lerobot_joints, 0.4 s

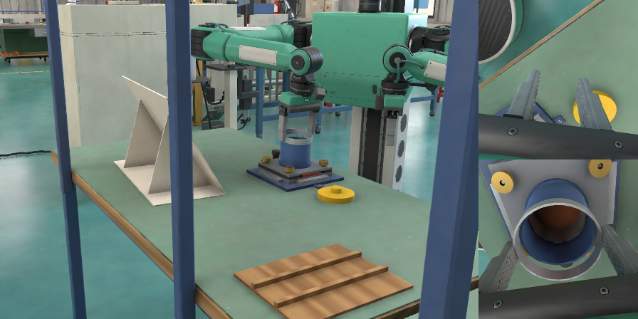R joints 92 18 -95 105 -87 93 19, 490 -10 905, -5 -12 -99, 93 -38 0, 90. L joints 66 56 -63 129 85 -103 1, 440 239 919, -1 -1 -100, 93 37 -1, 40. Torso joints 570. Base. Camera 1799 713 1262, -79 -55 -28, -58 82 1
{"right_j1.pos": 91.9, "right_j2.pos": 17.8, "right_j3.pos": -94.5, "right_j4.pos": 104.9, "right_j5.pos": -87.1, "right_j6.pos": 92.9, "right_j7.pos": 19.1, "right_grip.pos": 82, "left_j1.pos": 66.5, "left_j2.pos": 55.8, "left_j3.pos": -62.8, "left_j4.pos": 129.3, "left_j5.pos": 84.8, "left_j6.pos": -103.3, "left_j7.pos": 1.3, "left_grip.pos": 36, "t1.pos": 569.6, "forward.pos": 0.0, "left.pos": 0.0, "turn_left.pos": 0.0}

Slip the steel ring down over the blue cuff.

{"right_j1.pos": 92.0, "right_j2.pos": 20.9, "right_j3.pos": -94.7, "right_j4.pos": 108.3, "right_j5.pos": -89.1, "right_j6.pos": 87.6, "right_j7.pos": 19.3, "right_grip.pos": 73, "left_j1.pos": 67.1, "left_j2.pos": 55.7, "left_j3.pos": -62.4, "left_j4.pos": 129.3, "left_j5.pos": 85.6, "left_j6.pos": -103.9, "left_j7.pos": 1.5, "left_grip.pos": 36, "t1.pos": 563.9, "forward.pos": 0.0, "left.pos": 0.0, "turn_left.pos": 0.0}
